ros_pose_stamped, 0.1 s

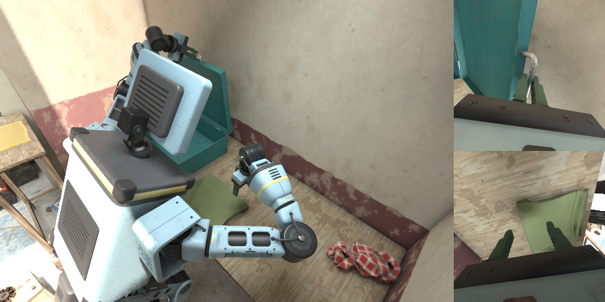R 423 -186 159, 1 14 -99, -100 2 -1, 69. L 614 331 517, 88 0 -48, 48 -1 88, 10. Base. Camera -77 -587 924, 53 53 -66, 72 -70 2
right_pose: {position: {x: 0.4229, y: -0.1863, z: 0.1590}, orientation: {x: -0.699, y: 0.712, z: 0.048, w: 0.054}}
right_gripper: {position: 0.0685}
left_pose: {position: {x: 0.6141, y: 0.3311, z: 0.5172}, orientation: {x: 0.612, y: 0.604, z: 0.362, w: 0.360}}
left_gripper: {position: 0.0098}
base: {forward: 0.0000, left: 0.0000, turn_left: 0.000}

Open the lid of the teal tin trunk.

right_pose: {position: {x: 0.4227, y: -0.1862, z: 0.1591}, orientation: {x: -0.699, y: 0.712, z: 0.048, w: 0.054}}
left_pose: {position: {x: 0.6531, y: 0.3308, z: 0.5201}, orientation: {x: 0.607, y: 0.606, z: 0.366, w: 0.361}}
left_gripper: {position: 0.0000}
base: {forward: -0.0001, left: 0.0000, turn_left: 0.000}
